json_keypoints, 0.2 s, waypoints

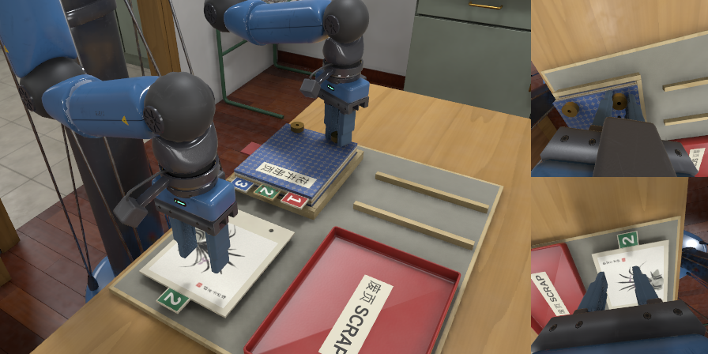R 412 -269 90, 0 0 -100, -100 -1 0, 45. L 423 128 68, 0 1 -100, 92 -39 -1, 25. Base. Camera 747 -600 558, -45 66 -60, 84 54 -4
{"right": {"points": [412.6, -269.4, 210.4, 444.6, -268.9, 90.3, 380.0, -269.5, 90.5]}, "left": {"points": [423.1, 127.5, 187.6, 443.5, 119.2, 67.4, 401.7, 137.1, 67.7]}, "base": [0.0, 0.0, 0.000]}

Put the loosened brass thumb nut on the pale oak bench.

{"right": {"points": [412.5, -269.2, 210.5, 444.5, -268.7, 90.4, 379.9, -269.3, 90.6]}, "left": {"points": [422.1, 127.0, 188.2, 442.4, 129.7, 68.3, 403.1, 126.1, 68.1]}, "base": [0.1, 0.1, 0.000]}
